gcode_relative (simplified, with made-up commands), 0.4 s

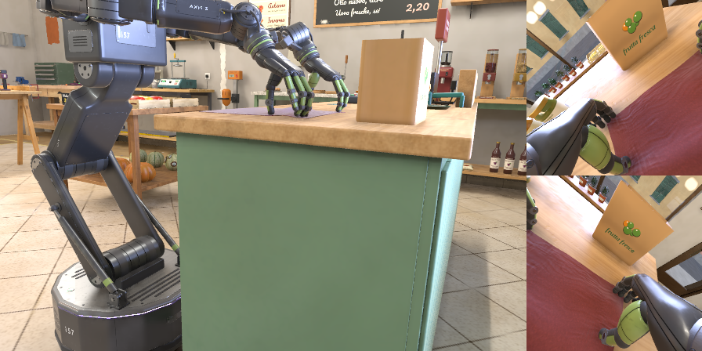R 683 -112 895, -1 1 -100, 100 0 -1, 69, tips 15 8 124, 21 91 125, 4 91 124, -13 86 122, -27 88 110. L 689 125 894, 0 0 -100, -100 0 0, 72, tips 15 -3 124, 21 -90 124, 5 -88 124, -12 -83 122, -27 -84 109. Camera 1068 -929 948, -46 86 -23, 88 48 2

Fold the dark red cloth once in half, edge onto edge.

T1 G91 G1 X5.9 Y-0.3 Z-0.8 A0.0 B0.0 C0.0 S37.7
T1 M100 (thumb) 0.9 21.2 -1.7
T1 M100 (index) 0.0 -8.5 1.1
T1 M100 (middle) -0.1 -6.7 0.5
T1 M100 (ring) 0.3 -2.7 0.3
T1 M100 (little) 0.0 -2.9 -0.8
T2 G91 G1 X5.8 Y0.8 Z-0.4 A0.0 B0.0 C0.0 S10.3
T2 M100 (thumb) 0.8 -21.9 -4.6
T2 M100 (index) 0.0 17.7 -2.0
T2 M100 (middle) 0.3 14.8 -1.4
T2 M100 (ring) -0.1 11.9 -0.1
T2 M100 (little) 0.0 11.1 0.0
